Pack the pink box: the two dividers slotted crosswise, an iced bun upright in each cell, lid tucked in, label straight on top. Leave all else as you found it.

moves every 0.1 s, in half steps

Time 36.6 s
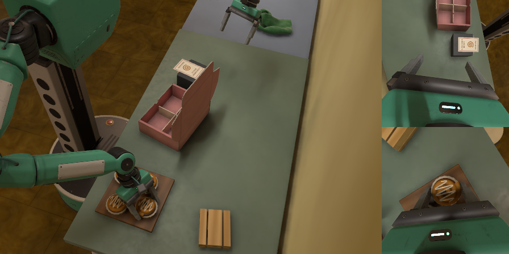C552 R480774371535588469434500424075e386680351 L553719528468586461423500563110e516705616

R499498501500500500497
hold
R499498501500500500490
hold
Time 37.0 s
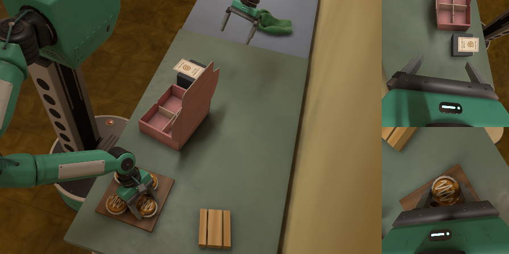C552 R480774371535588469434500424066e386680351 L553719528468586461423499563110e516705616

hold
hold
hold
R497486500
R497474500
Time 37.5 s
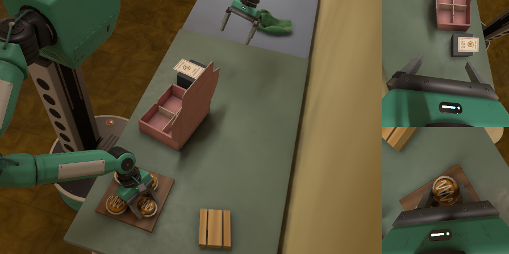C552 R480773371535588469434500424063e386680351 L554719528468586461423499563110e516705616

R499454501
R500438503
R501424510e486468497
R501422521
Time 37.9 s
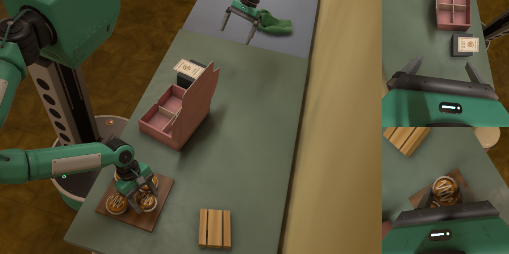C552 R480761371535588469434500424063e382676351 L553719528468586461423499563110e516705616

R502438555500498500500
R504462586
R506480606500496500500e565502502
R507488611e578506504
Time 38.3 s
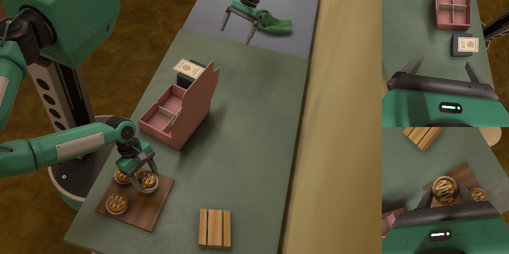C552 R480752387536588470436500423063e389674351 L553719528468586461423499563110e516704616

R506490612500496500500e590508512
R506490612e597510516
R507490611500496500500e604510524
R509492612
